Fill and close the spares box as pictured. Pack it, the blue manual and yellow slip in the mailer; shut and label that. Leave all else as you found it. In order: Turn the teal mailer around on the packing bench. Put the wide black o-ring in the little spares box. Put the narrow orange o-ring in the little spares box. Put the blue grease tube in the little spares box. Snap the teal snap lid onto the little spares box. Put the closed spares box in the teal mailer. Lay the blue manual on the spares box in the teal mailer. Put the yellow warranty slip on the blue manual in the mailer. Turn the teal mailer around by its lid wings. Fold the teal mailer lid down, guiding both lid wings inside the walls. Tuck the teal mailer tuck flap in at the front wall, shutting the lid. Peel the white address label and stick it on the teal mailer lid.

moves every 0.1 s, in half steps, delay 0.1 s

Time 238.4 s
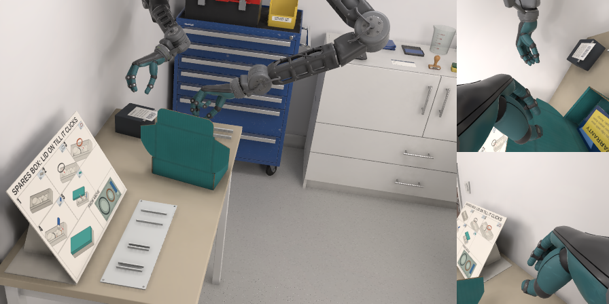C532 R442695652493584446409473469026t515527625i521567625m504567625r487568621e438649771 L495695619457586472586530460016t515469625i524438625m506437625r490459566e616619622

L489416459483506497500
L493450475489504498500
L496482491
hold
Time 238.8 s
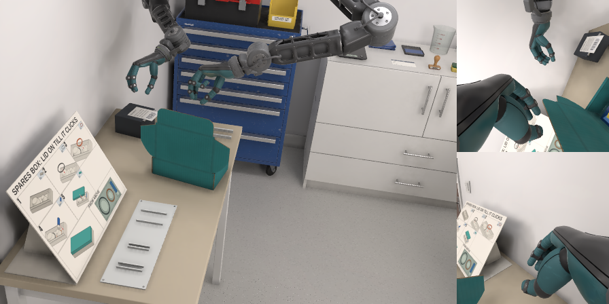C532 R442695652493584446409473469026t515527625i521567625m504567625r487568621e438649771 L493678612457583463585523453016t515469625i524438625m506437625r490459566e618613620

hold
hold
B503501494
B507503485
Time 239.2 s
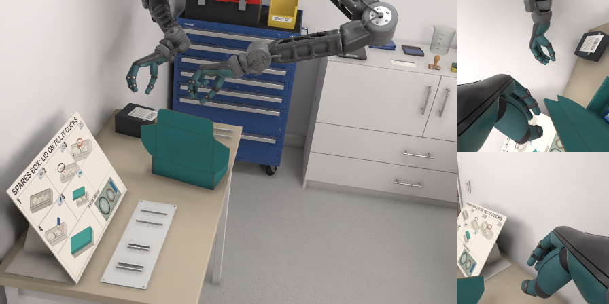C532 R442695652493584446409473469026t515527625i521567625m504567625r487568621e438649771 L493678612457583463585523453016t515469625i524438625m506437625r490459566e618613620

B512505474
B517506463
B522509453
B525512445
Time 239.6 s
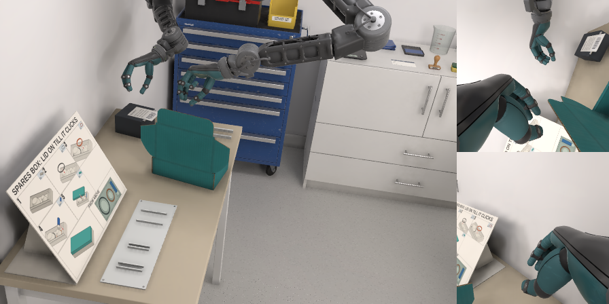C532 R436695652488584447406473478026t515527625i521567625m504567625r487568621e442649771 L483678608454583467580523445016t515469625i524438625m506437625r490459566e610613608

B529514438
B531517431
B533521426
B533524422
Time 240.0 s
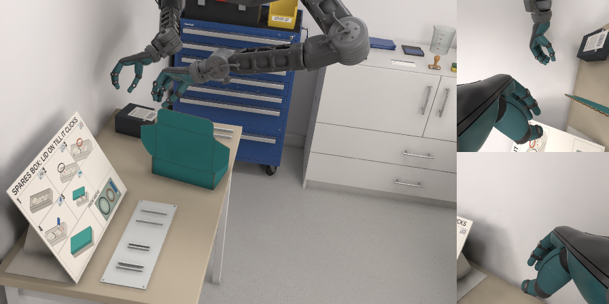C532 R426695653478584450404473496026t515527625i521567625m504567625r487568621e453649769 L463678601449583477568523431016t515469625i524438625m506437625r490459566e589613578

B533526421
B532528420
B529529421
B526530424
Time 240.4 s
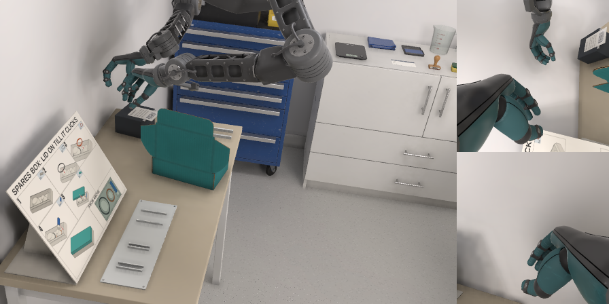C532 R418695656467584457406473519026t515527625i521567625m504567625r487568621e471649763 L441678596444583489550523416016t515469625i524438625m506437625r490459566e558613545

B523529429
B519528434
B515526441
B513522449
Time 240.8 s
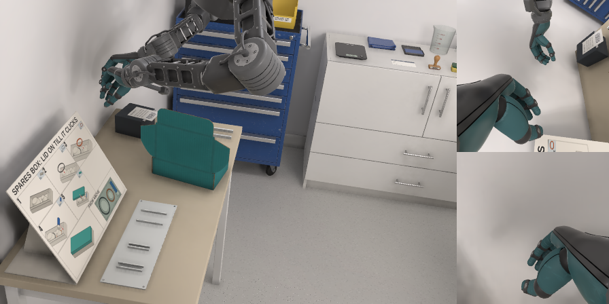C532 R415695659459584465412473538026t515527625i521567625m504567625r487568621e490649752 L426678596444583501531523408016t515469625i524438625m506437625r490459566e528613521

B510518459
B506514468
B503510479
B502505490
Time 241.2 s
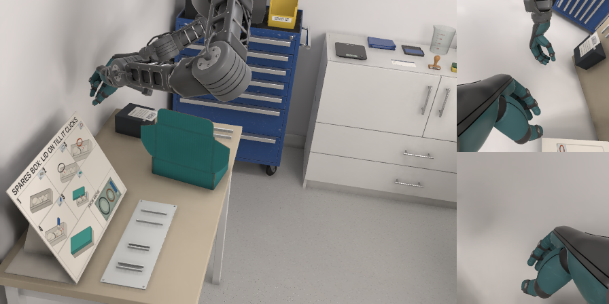C532 R415695662455584470417473549026t515527625i521567625m504567625r487568621e501649744 L418678597444583508520523405016t515469625i524438625m506437625r490459566e508613510

hold
hold
hold
hold
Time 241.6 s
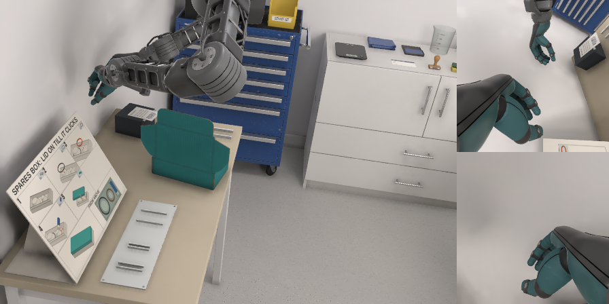C532 R415695662455584470417473549026t515527625i521567625m504567625r487568621e503649743 L418678597444583508520523405016t515469625i524438625m506437625r490459566e506613508

hold
hold
Rt500499500i500501500
Rt499494501i501508502m500504501r500498499
Rt499481502i501520502m501515502r501485490
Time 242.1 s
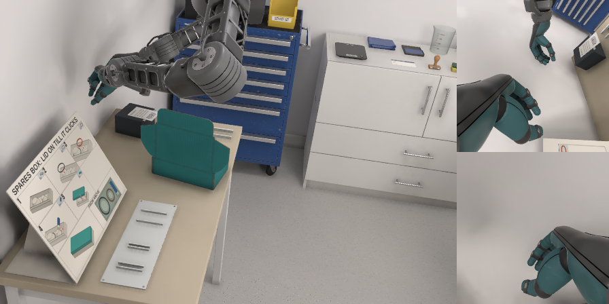C532 R415695662455584470417473549026t515526625i521568626m504568625r487568621e503649743 L418678597444583508520523405016t515469625i524438625m506437625r490459566e506613508

Rt500470500i502531500m502525502r502475473
Rt501469497i502529497m502530500r502476455
Rt501479496m502524497r502489459
hold
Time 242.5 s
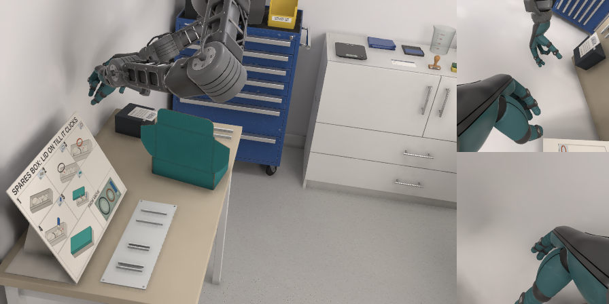C532 R415695662455584470417473549091t515494625i523602626m506597627r490539583e503649743 L418678597444583508520523405016t515469625i524438625m506437625r490459566e506613508

Rr500501491
Rm500502500r500500496
Rr500500498
hold
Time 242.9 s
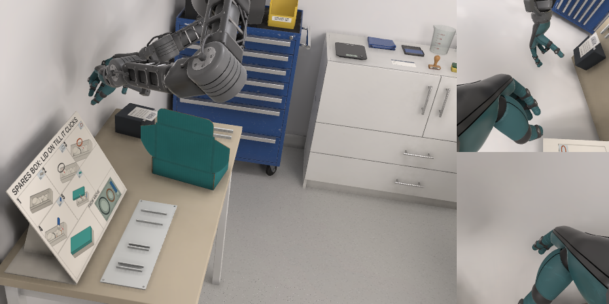C532 R415695662455584470417473549096t515488623i524605624m506607625r490540566e503649743 L418678597444583508520523405016t515469625i524438625m506437625r490459566e506613508

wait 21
R506500499500498500500t500502501i500499500m500498500 L502502502500502498500t500501500i500499500
R537498493500484502500t500518502i500488501m500488500 L517510513496510491500t500507500i500492500m500493500
R570496485501470504500t500517502i500486501m500488500 L531520527492518481500
R584496481503466504500i500487500m500488500 L539526534492522477500
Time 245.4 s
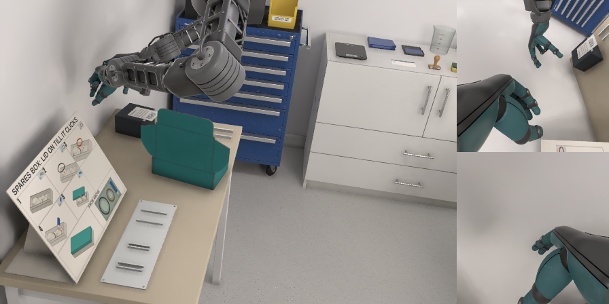C532 R418695661456584468415472545094t515493624i523601625m506603625r490540566e503648745 L419679598447584509517521404020t515471625i524436625m506436625r490459566e504613508

R579498475503464504500t500508499i500489500m500488500 L538528530491522475500
R575502474505464503500t500510499i500488500m500488500e493472538 L535528526491522473500
R573502475507464503500t500512500i500488500m500488500e489478530 L534526528491522473500
R572502471507464505500t500512500i500488500m500488500e492484522 L534526528491520473500
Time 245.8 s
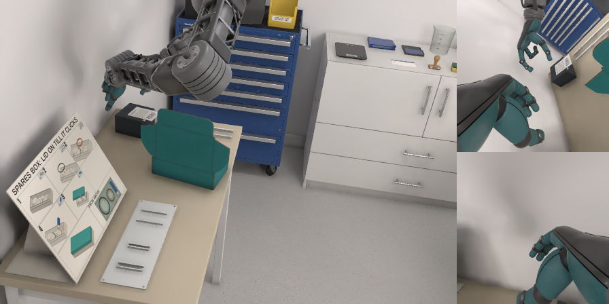C532 R436695656463584460407469521060t515509624i523584626m506586625r490540566e504641754 L428685605465593510504513401031t515476625i524430625m506430625r490459566e497614510

R571504467507464505500t500510500i500495500m500488500 L534526528489518472500
R571504467509466504500t500502500i500495500m500495500 L534524528489518472500
R571502467511466504500t500502500i500496500m500496500 L532524529491518473500
R577500464511466506500i500498500 L532526529491518471500
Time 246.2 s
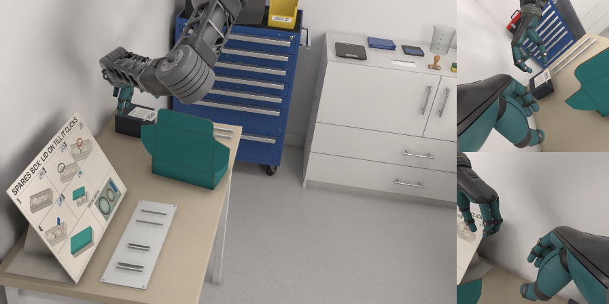C532 R452696649471586457407465494036t515521624i523573626m506572625r490540566e504638758 L436691611485599507492505400031t515476625i524430625m506430625r490459566e488619514

R579498463512466508500t500511498i500495499m500494498r500500498 L528526531491518471500
R582494461512466508500t500504499i500497499m500498499r500500499 L526524530491516471500
R584492458514466508500t500509498i500494499m500495499r500500498 L525524528491516471500
R587490456516468507500t500496501i500502501m500502501r500500501 L523524524491516471500
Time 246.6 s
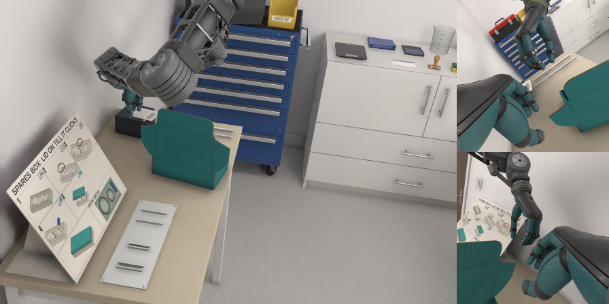C532 R469695641477588459413462467025t515528623i523568625m506568624r490540565e506638757 L443696617507600500479502402031t515476625i524430625m506430625r490459566e478625521

R591488455516470509500 L518522521491514473500
R595486454516470509500e527510471 L510514512493508483500
R593484453518470511500
R593482451520472511500 L500500500
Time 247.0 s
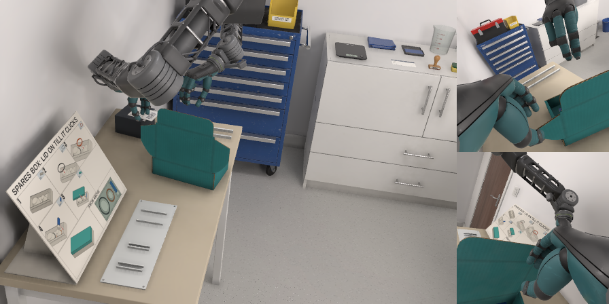C532 R489693631479592465426462444030t515524624i523569626m506570625r490540566e512640751 L448701621525597492470500405031t515476625i524430625m506430625r490459566e470629530

R592484449520472511500 L500500500500500500500
R586488448522474510500
R578490447524476510500
R569496445526476507500
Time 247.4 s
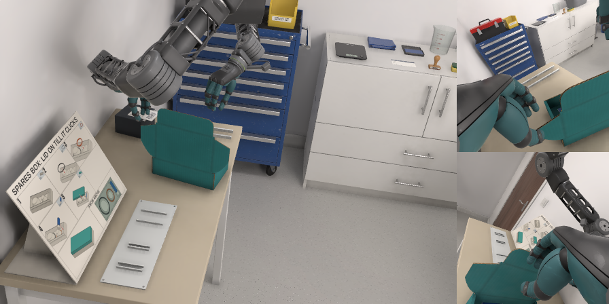C532 R508690621477594476443467425031t515524624i523570626m506570625r490540566e522641741 L448701621525597492470500405031t515476625i524430625m506430625r490459566e470629530

R555506445528476507500
R534518443527476505500
R514528443529478503500
R487544441531482501500 L500500500
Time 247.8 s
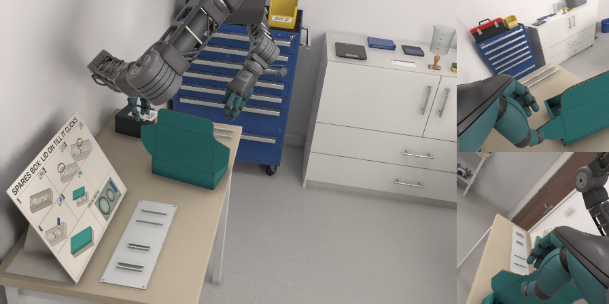C532 R520692609475596492459481411031t515524624i523570626m506570625r490540566e531641725 L448701621525597492470500405031t515476625i524430625m506430625r490459566e470629530

R470552445528484497500e495520416
R474536466518490497500
hold
R502502502
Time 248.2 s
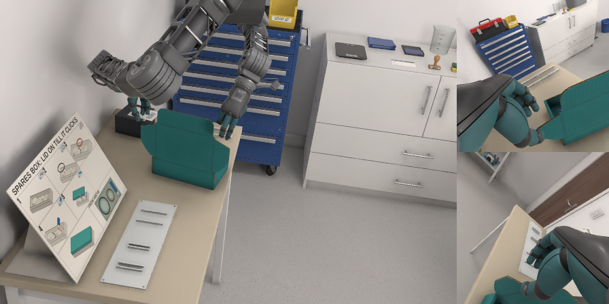C532 R516700599475597508469499405031t515524624i523570626m506570625r490540566e532644709 L448701621525597492470500405031t515476625i524430625m506430625r490459566e470629530

hold
R498502500t500501500i500498500 L500502500t500498500
R497512505t500506499i500496499m500498499r500500499 L509514504500502500500t500499500i500502500m500501500
R495522507t500503500i500497500m500497500r500500501 L516526507t500499500i500501500
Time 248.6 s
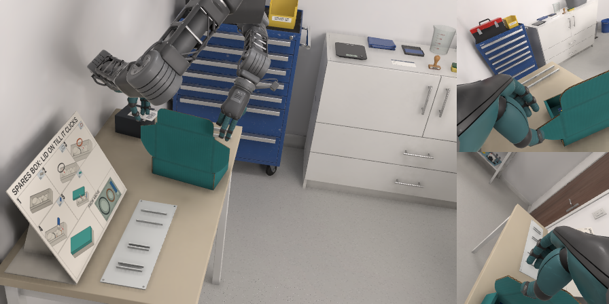C532 R516701599476597508469500405031t515524624i523569626m506570625r490540566e531645709 L448701621525597492470500405030t515476625i524430625m506430625r490459566e470629530

R493526507t500505499i500497499m500498500r500500499 L518530511t500494499i499502500m500503500
R493528507500502500500t500502500i500498500m500497500r500500501 L518530509t500496500i500505500m500505500
R491532506t500504499i500497499m500499499r500500499 L515534505500502500500t501494498i499503499m500503499
R491536504t501511497i499494498m500495498r500500498 L512538500t501486496i499507498m500507497r500500497
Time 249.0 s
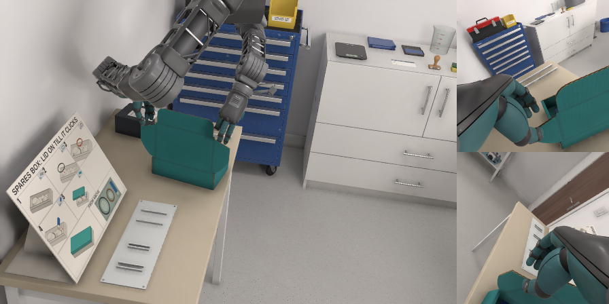C532 R515706601476597508469500405022t515529624i523565625m506567625r490540566e530646710 L451707623525597492469500405023t515471624i524433625m506433625r490459566e471632532

R490538502t500502501i500497501m500497501r500500501 L509538496t500499500i500501500m500501500r500501500
R492538503r500500501 L509536496t500493498i500504499m500504499r500500499
R494522503t499495502i501503501m500501501 L508522499t502485495i499509498m500508498r500500498
R498508500t500508498i500496499m500495499r500500499 Lt503477490i498513496m500512495r500500497
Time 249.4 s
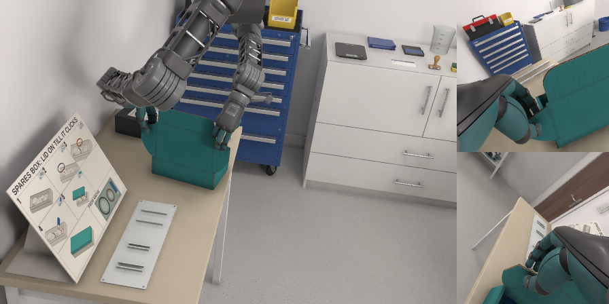C532 R513714601476597508468500405014t516533624i523562626m506563625r490540566e527648710 L454715622525596492468500405012t515465623i523437624m506437624r490460565e473635534

Rt499500500i500499500m500498500r500500501 L500500500t502484493i499508498m500508497r500500497
Rt500504500i500495500m500496500r500500501 Lt501490497r500500497
Ri500496500m500496501 Lt502486494i499509497m499509497
Rt500503500i500495500 Lt502484493m499509496r500499497
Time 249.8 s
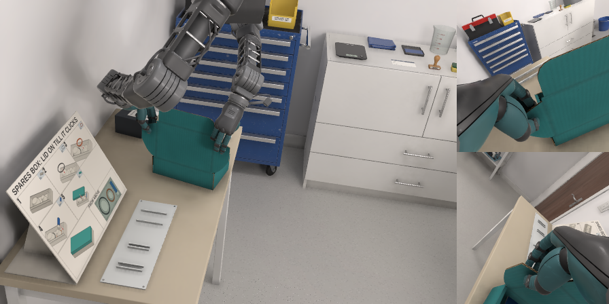C532 R512715601476597508468500405010t515535624i524560625m506561625r490540566e527648709 L454716622525597492468500405000t516456620i523443623m506443623r490460561e473635534

Rt500504500i500495500m500495500 Lt502482491i499511496m499511495
Rt500499500i500495500m500494500 Lt502481491r500499497
Ri500495500m500494500 Li498511496r500499498
Rt501506498i499497498m500498498r500500499 Lm500511495
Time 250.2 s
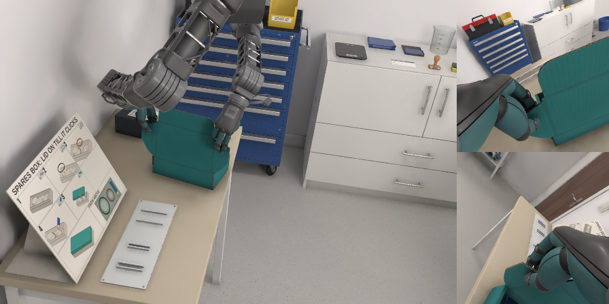C532 R512715601476597508468500405002t515537624i524554626m506554626r490540567e527648709 L454716622525597492468500405000t516456621i524444624m506444623r490458558e473635534

Rt502519493i498493496m499494495r500500497
Rt503529488i497489494m499490493
Rt503528487i497486493m499488493r500500497 Lt502480490i498512496r500499499
Rr500500497
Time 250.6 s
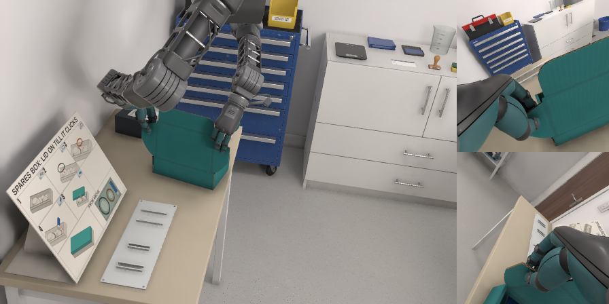C532 R512715601476597508468500405000t515540623i524552625m506552624r490540564e527648709 L454716622525597492468500405000t516456621i523444624m507444623r490458556e473635534

Rt503527487r500500497
R502498500i494487494r500500497
Rr500500497
hold
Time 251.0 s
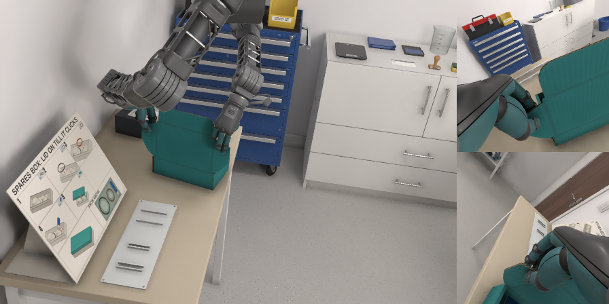C532 R512715602475597508468500405000t516539624i527551624m509552624r490540560e527648710 L454716622525597492468500405000t516457621i523445624m507444623r490457555e473635534

Rr500501497
hold
hold
Rr500501499
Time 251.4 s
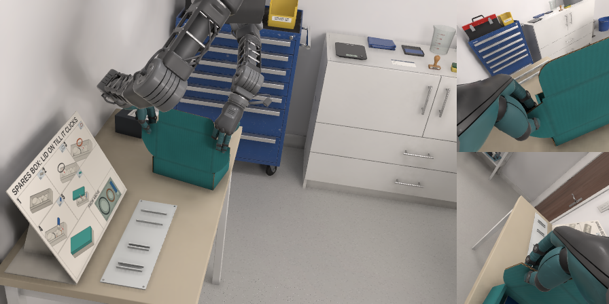C532 R512715602475597508468500405000t516540624i526551625m509552624r490541557e527648710 L454716622525596492468500405000t516457621i523445624m507444623r490457555e473635534

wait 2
R503498504500484500500 L503502504500514500500
R503498508500468500500 L503502508500528500500
R500500512500464500500 L502502512500534500500
R500500512500464500500t503528486r500501500 L504502509500534500500e465500531
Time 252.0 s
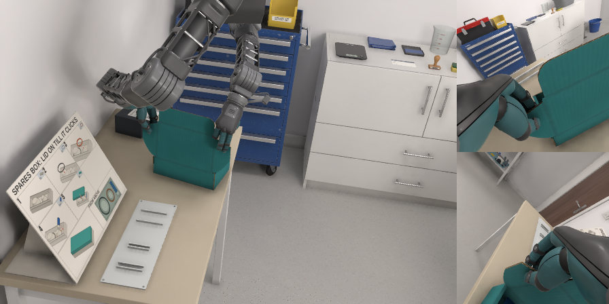C532 R513715602475597505479500402000t516540624i526552625m509552624r490542556e525649712 L454716623524596489459500409000t516457621i523444624m507444623r490457555e471636536

R500500512500462500500 L504500509500534500500
R500500512500462500500 L506500509500536500500
R500500510500462500500i494484493m497490495 L508500511500536500500
R496500511500464500500 L508502509500534500500i498512494m498508496
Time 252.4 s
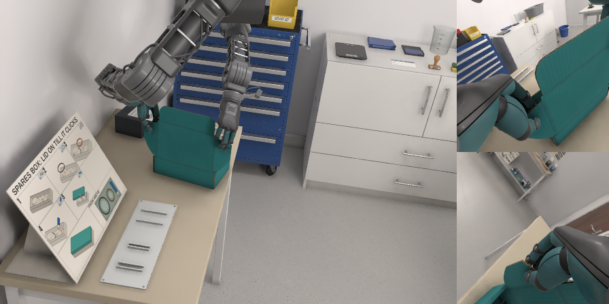C532 R513715604474597498507500400000t518540624i526553625m508551624r490543556e516653718 L455716624521597484437500422000t517457621i523444625m507446623r490457555e464636543

R494502511500464500500 L507500507500534500500
R496502511500462500500 L509500506500534500500
R494502511500462500500 L509502506500534500500t501478489i499513494m500506497
R492500512500462500500t499528486i491484492m497492495 L511502506500534500500
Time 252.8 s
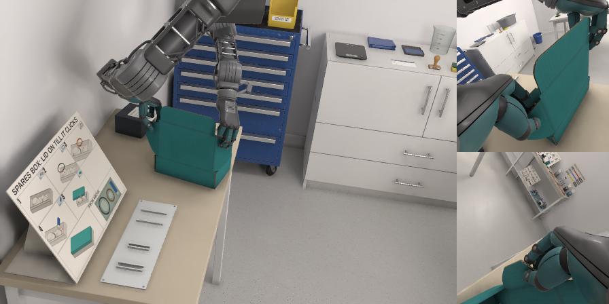C532 R513715606476597491534500406000t519540624i529552625m508551624r490543556e504657721 L456716626516597479420500440000t517457621i522443624m505447622r490457555e459636549

R492502510500462500500 L511500504498536500500
R490502510500464500500 L513500502498536500500
R490500510502464500500 L513502502500534500500
R489502508502462500500m501489494 L513502504500534500500
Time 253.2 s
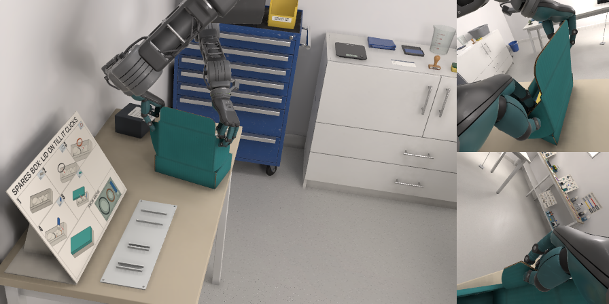C532 R512715608479596484558499419000t517540623i528552625m505552624r490543556e489660721 L458716627510597476407500463000t517457622i523444624m506447623r490457555e455636556

R487502506500462500500 L513500502500534500500
R487502508500464502500 L513500502500534500500e483494528
R489502508502464502500 L512500500500534500500
R487502506502462500500i491484492m496489495 L512502500500534500500
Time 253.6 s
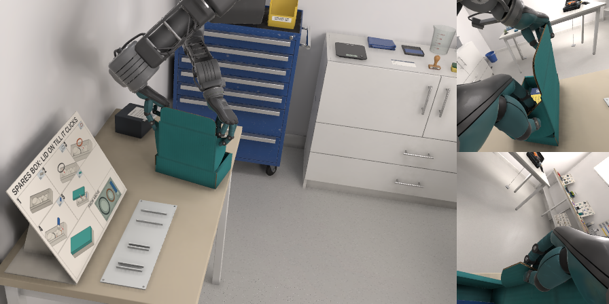C532 R511715609484596479578500438000t518540623i528551625m509553624r490543556e475661718 L460716627503597475401500487000t517457622i523444624m506447623r490457555e452636562

R485502505500462500500 L512502498498534500500
R485502505500464500500 L512500498498536500500
R487502504502464502500m499487493 L514500497500534498500
R486502503502466502500 L512502498500530498500t500480491i498511496m500505498
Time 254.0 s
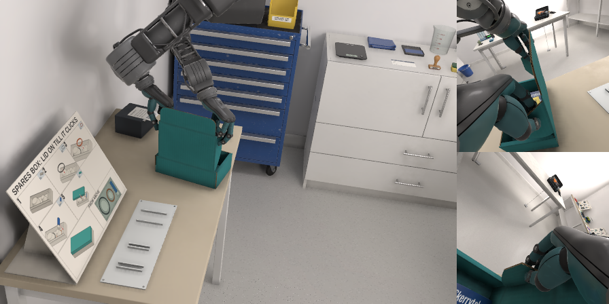C532 R509715611490596475592499461000t516541623i525552625m506554625r490543556e463660713 L462716627496597474401500513000t517457622i523444624m506446623r490457555e450635567

R488502502500478500500 L508500501498506498500t499484493i498509497m500503499
L505500505495478497500t499489496i499506498m500502500
L505502505495466493500t500496498i500502499m500501499
R496500499 L503502508495464493500t501500499i501498500m500500499
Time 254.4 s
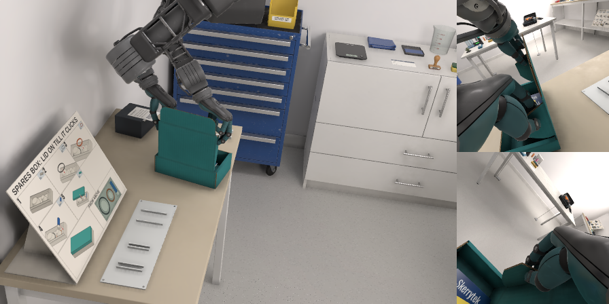C532 R508715611495596474597499477000t516541623i525552625m507554625r490543556e457659709 L463716628497596473402502518000t516458622i523445624m506445624r490457555e450636569

L503500508495462495500t501501499i500496500m500498499
L503500508495462495500t501498499i500497500m500500499
L503502506493462495500t501499499i500497500m500498500e510506486
L503502508495462493500t501504500i500494501m500494501r500501502
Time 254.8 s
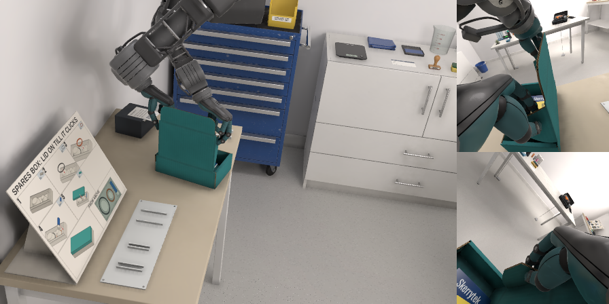C532 R508715611495596474597499477000t516541623i525552625m507553625r490543556e457659709 L464716629508595470401506492005t516463623i523442624m506444623r490457555e452638567

L503500506495464493500t500507501m500492502r500501505
Rt503527487m499488494 L503500506495464495500t499510501i500493501m500491501r500501505
L503502506495462495500t499509501i501495501m500493501r500501505
L503502506495462495500t500509501i501494501m500493501r500501505
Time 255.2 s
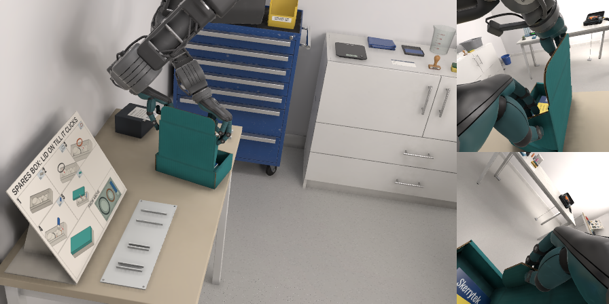C532 R507715611495596474597499477000t516540623i525552625m507553625r490543556e457659709 L464715631521593470406509466021t515472624i523436625m506436624r490458560e455639564

Rm496490495 L503500506495464495500t500506501r500501504
L501500506495464495500t501505500i500495500m500495500r500501503
L501500504495464493500m500497500
Rm500488494 L501500504495464493500t501502499i500495500m500496500e516502475
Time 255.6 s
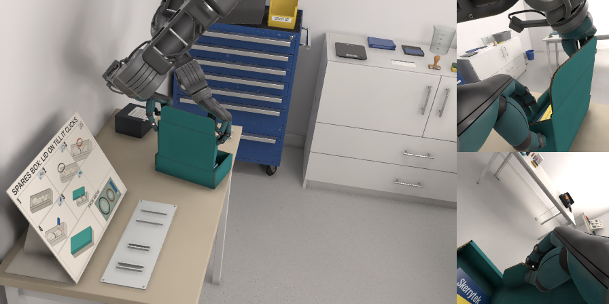C532 R507715611494596474597499477000t515541623i525552625m506554625r490543556e457659709 L465715632532591473419511442039t514484625i524430625m506429625r490459565e459641559

L501500506495464495500t502500500
L503502504493464495500t503500500i500495500m500496500
L505502503495462495500m500497500
R500502502498500502500 L505502505495466495500t504498500
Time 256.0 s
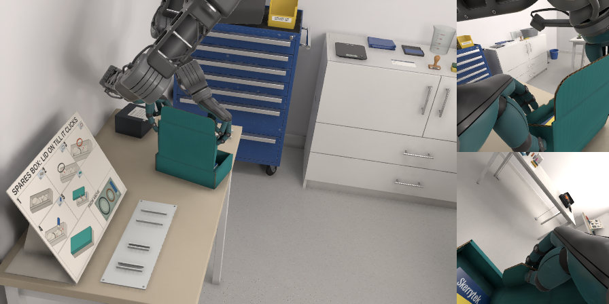C532 R507715611494596474597499477000t516541623i525552625m509554625r490543556e457659709 L465715633542588479438511422049t512488624i524424625m506425625r490460566e462641554

R505508517487502506500 L509506517497478496500t505496500
R508516535476502511500 L514514530t506495500
R511524547468502512500 L517520538
R510526541466502512500 L516522534t506495501
